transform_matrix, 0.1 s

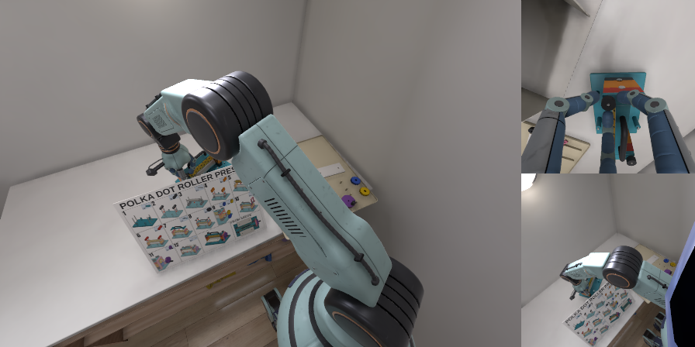R 550 242 118, 0 0 -100, 100 -6 0, 30, tips 0 -23 147, 20 12 147, -20 11 147. Base. Head -26 54. Camera 37 178 732, 52 -25 -81, -44 -90 0
matrix: 0.056 0.998 0.000 0.550 0.998 -0.056 0.001 0.242 0.001 0.000 -1.000 0.118; gripper: 0.030; thumb: 0.000 -0.023 0.147; index: 0.020 0.012 0.147; middle: -0.020 0.011 0.147
base: 0.000 0.000 0.000
head: -0.452 0.948

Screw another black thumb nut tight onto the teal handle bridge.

matrix: 0.058 0.998 0.000 0.550 0.998 -0.058 0.001 0.242 0.001 0.000 -1.000 0.118; gripper: 0.022; thumb: 0.000 -0.018 0.147; index: 0.015 0.008 0.147; middle: -0.015 0.008 0.147
base: 0.000 0.000 -0.001
